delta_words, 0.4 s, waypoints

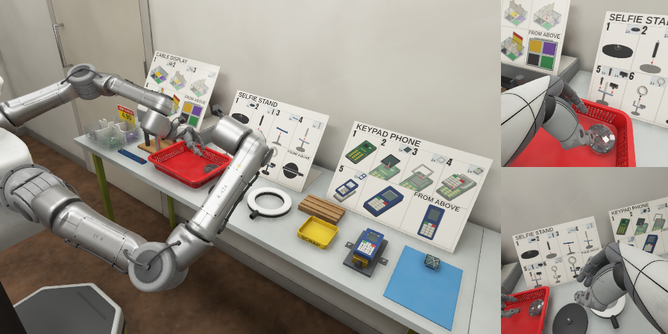R -5 466 874, -33 71 63, 88 0 47, 16, tips 16 35 134, 26 67 135, 7 67 135, -11 43 71. L -162 615 1124, 61 79 -1, -2 0 -100, 22, tips 14 -24 134, 16 -77 136, 7 -47 80, -11 -43 71. Base. Camera 705, 3 52 85, 100 -5 0

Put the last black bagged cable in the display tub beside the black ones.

R right 1 down 1 close 1t500500500i500499500r500500500 L right 42 down 62 near 11 tipaway 0 open 1t500500500i500500500r500500500 B500500500
